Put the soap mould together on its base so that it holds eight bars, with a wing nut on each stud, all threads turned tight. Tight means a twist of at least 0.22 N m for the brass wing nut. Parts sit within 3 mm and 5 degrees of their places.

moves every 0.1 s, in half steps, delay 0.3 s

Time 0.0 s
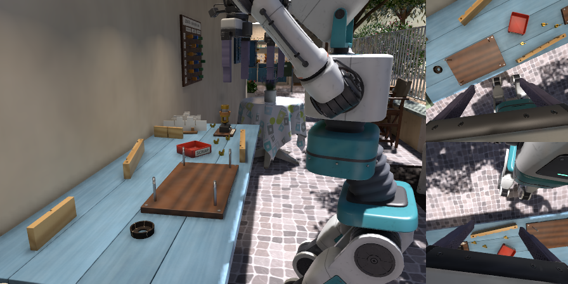C515 R560524566500600500456500410128e622473605 L519521505500600500544500590128e520467431

hold
B505500497
B518500490
B533499482
B545499476
B549499474
B545499475
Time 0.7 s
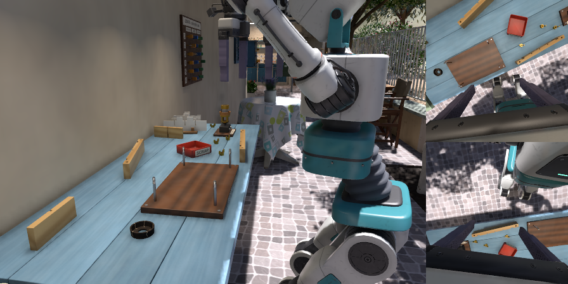C515 R558524568500600501454500411128e620473607 L516521508500600500546500589128e517467433

B533499481
B517500490
hold
hold
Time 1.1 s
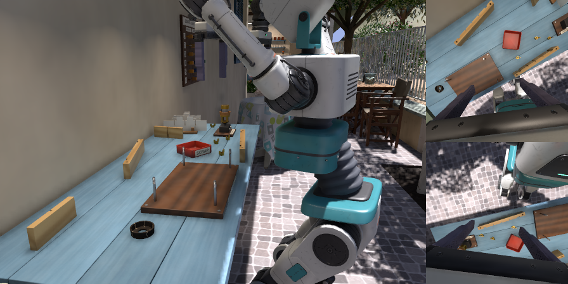C515 R545524583500600500448500415128e612473615 L499521526501600500553500585128e495467450

hold
hold
hold
hold
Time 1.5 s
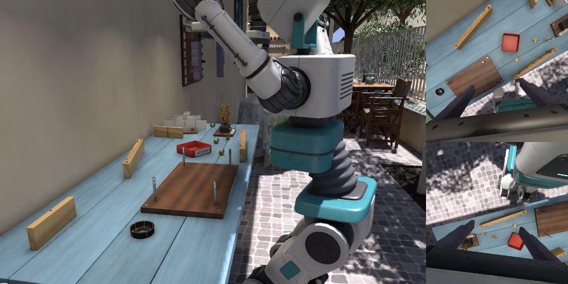C515 R545524584500600500447500415128e610473617 L497521528500600500554500584128e490467454

R498504500500502500460 L498502496500498500460
R492528499500518500460 L483510481500490500460
R484556497500536500460 L465520459500478500460
R474586494500556500460e484500501 L445530436500466500500
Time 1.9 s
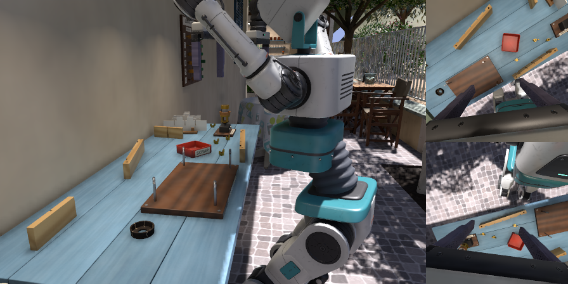C515 R545524584500600500447500415128e610473617 L497521528500600500553500585128e491467454

R467608492500570500460e474496498 L432538419500456500460
R465616491500576502462e457512507 L426542412500452500460
R465618491500578502500e447520510 L424544410498452500460
R466618494500574502500e442512502 L424544410498452500479
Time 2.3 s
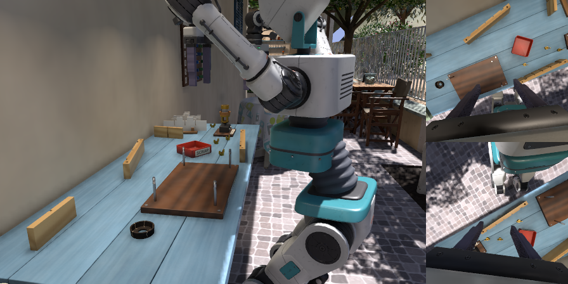C515 R541536583500600500426500432078e608473617 L490525519500600500539500592094e488471445

R470612494500564502500e440518504 L424542410498452502500
R478598494500546502500e447534512 L424542410498452502500
R488584499500526502500e459542517 L424544410498450502500
R494558500500512502500e475538518 L422544410498450502500e502562446
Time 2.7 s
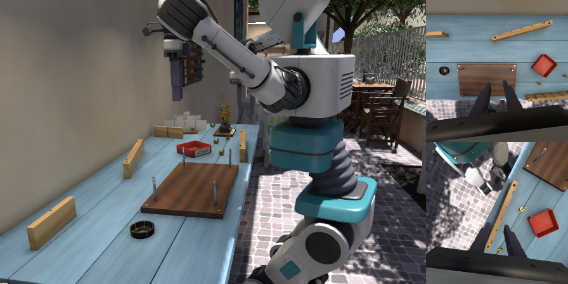C515 R533566581500600501401500490040e596476618 L471536497501600501498499600034e487481426

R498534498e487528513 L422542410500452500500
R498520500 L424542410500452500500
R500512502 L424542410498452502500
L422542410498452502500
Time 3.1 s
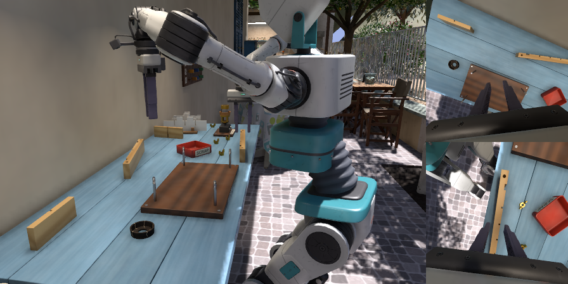C515 R531582581500600500400500508040e586484621 L454546477501600500461500592034e487493412

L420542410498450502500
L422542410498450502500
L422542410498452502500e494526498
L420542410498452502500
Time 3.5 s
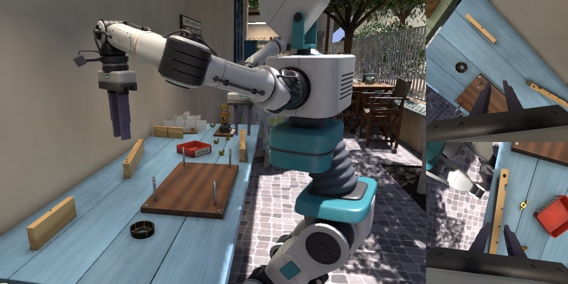C515 R530584581500600500400500508040e585486622 L437556457501600501430500571034e489504405

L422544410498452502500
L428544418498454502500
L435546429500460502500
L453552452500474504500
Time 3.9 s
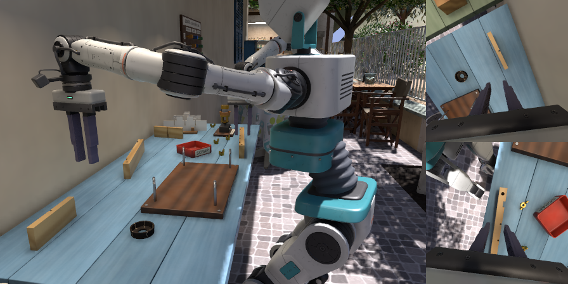C515 R530584581499600500400499508040e585486622 L420566436501600500408501540034e488510404

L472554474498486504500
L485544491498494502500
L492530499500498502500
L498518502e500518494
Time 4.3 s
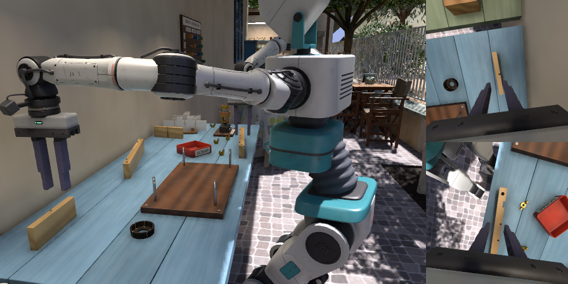C515 R530584581499600500400499508040e585486622 L410576423501600501401501516034e483511409

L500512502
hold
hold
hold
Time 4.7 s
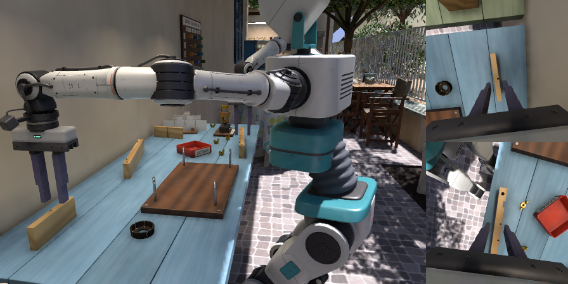C515 R530584581499600500400499508040e585486622 L408584422500600500401500513034e482514410

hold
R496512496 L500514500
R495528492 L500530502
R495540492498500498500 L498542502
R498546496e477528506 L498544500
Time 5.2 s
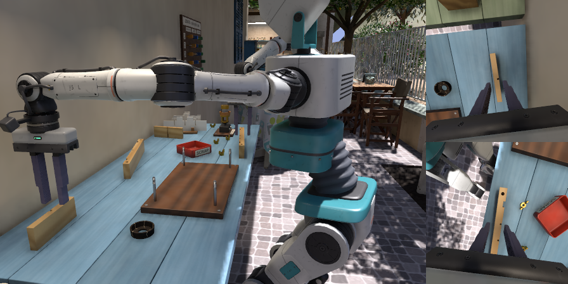C515 R530584581500600500400499508040e585486622 L408584422500600500401500513034e482515410

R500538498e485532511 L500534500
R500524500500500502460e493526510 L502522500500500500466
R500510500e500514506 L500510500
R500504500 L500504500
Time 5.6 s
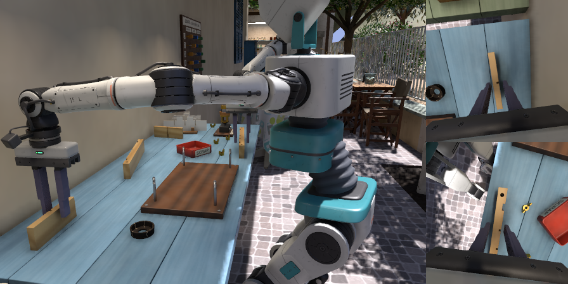C515 R530593579501600500400501508040e580490622 L408593422500600500401500513034e482517410

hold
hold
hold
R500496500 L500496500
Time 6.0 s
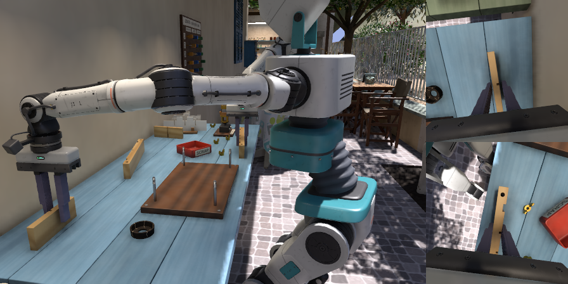C515 R529595579500600500400500508022e580493624 L408595422500600500401500513018e481518410

R500476500 L500476500
R500452500 L500450500
R500426500 L500424500
R500406500 L502408502
R498406494502506498500e525458486 L505406512
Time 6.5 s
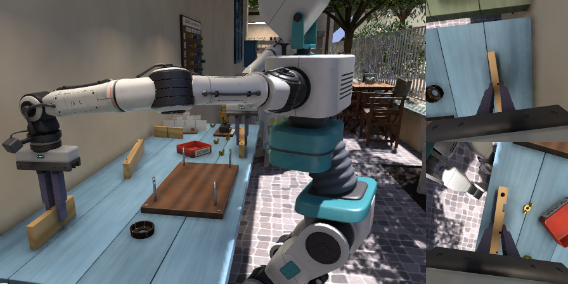C515 R529593579500600499400500508022e581493624 L408593422500600500401500513015e482518410

R499418486500518498500e514458479 L508418529
R494444471500538500500e498460474 L516446557
R493470457500558500500e482462467 L526472586
R492486445500574500500e471460458 L532490605e497486508
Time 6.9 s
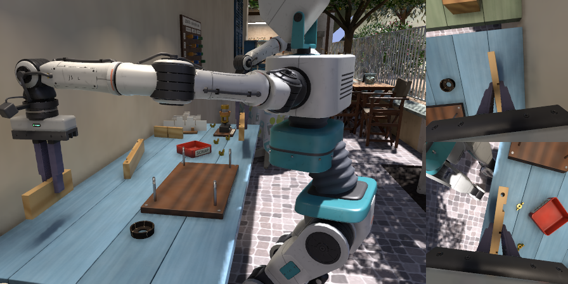C515 R529575579500600500400500510022e587486622 L408574423500600500401500513015e482513410

R490496439500582500500e467458451 L536498615e493484516
R490500439500582500500e468460445 L537500619e488486523
R490500443500578500500e472462444 L537500619e484486531
R493498453500564500500 L536500615e481486537
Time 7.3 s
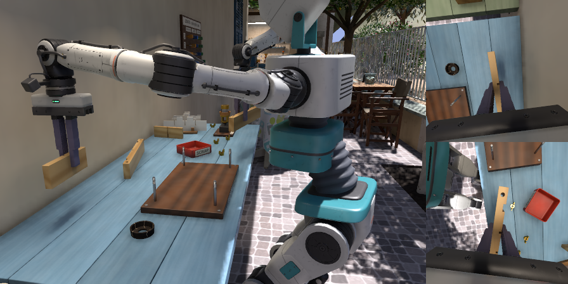C515 R528566570500600500413500550022e584477615 L413567440500600499401500513015e482509411

R494498467500546500500 L534500611e479482545
R497500484500524500500 L529500592
R500500496500508500500 L521500566
L511500535
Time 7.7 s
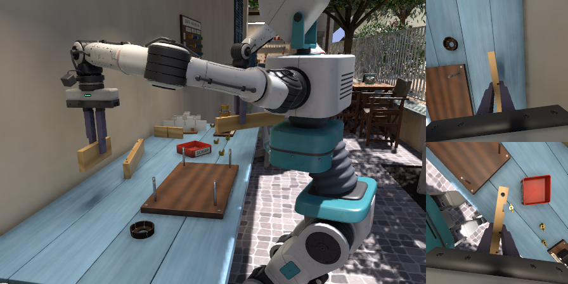C515 R526567558500600500455500589022e578468603 L421566467500600499401500513015e478506418

R500498500
hold
hold
hold
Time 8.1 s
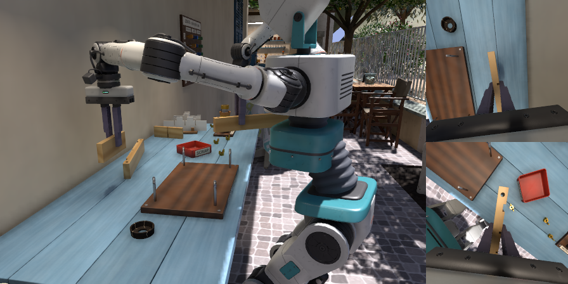C515 R526567556500600500466500594022e577467601 L426567482500600500401500513015e475504425

hold
B500500502
B500500509
B500500518
B500500527
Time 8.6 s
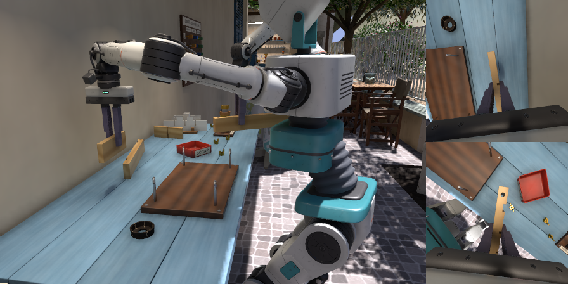C515 R526567556500600500466500594022e577467601 L426567482500600500401500513015e475504425

L500500498 B500500536
R500498498 B500500544
L500500498 B500500552
B499500559
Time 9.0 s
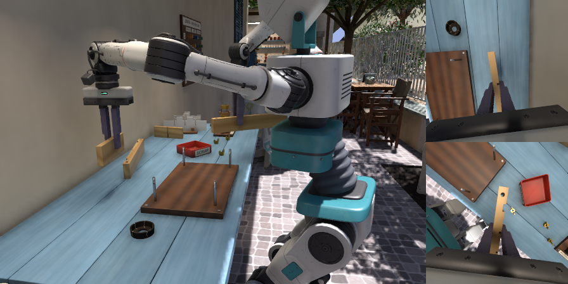C515 R523567552500600500461500592022e572467600 L427567474500600500400500508015e479504419

L500498498 B499500565
B500500569
R500500500 B501500573
L500500500 B500500576
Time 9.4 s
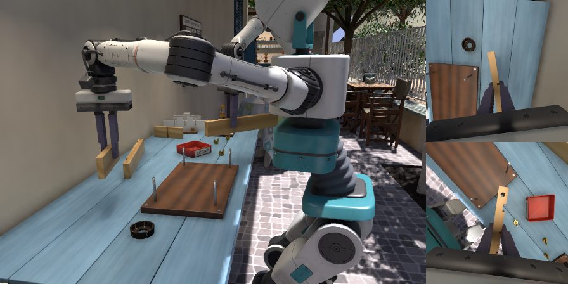C515 R516567542500600500447500585022e556467596 L434567449500600500400500492015e494504403

B500500578
L502500498 B500500579
R500498500 B500500579
B500500577
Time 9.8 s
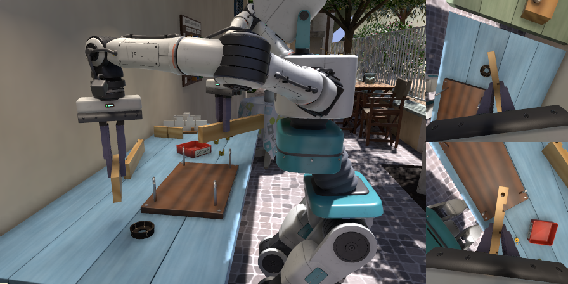C515 R508567525500600500429500570022e535467587 L449567415500600500405500470015e518504385

B500500574
B500500570
B500500565
L500498502 B500500560
